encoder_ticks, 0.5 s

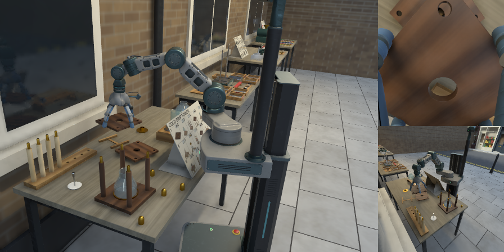R joints 65 -66 42 73 2 64 -58, 616 -140 210, 3 -1 -100, 53 85 1, 160, tips 0 -91 157, 95 0 156, 0 97 155, -93 0 157. Torso joints 595. Base. Camera 148 1345 835, 6 -92 -39, -99 -9 6
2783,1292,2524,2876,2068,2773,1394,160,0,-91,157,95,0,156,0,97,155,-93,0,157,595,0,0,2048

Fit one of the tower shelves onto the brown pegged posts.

2742,1179,2396,2963,2072,2817,1498,154,0,-74,162,71,4,163,-1,68,163,-62,4,164,595,0,0,2048
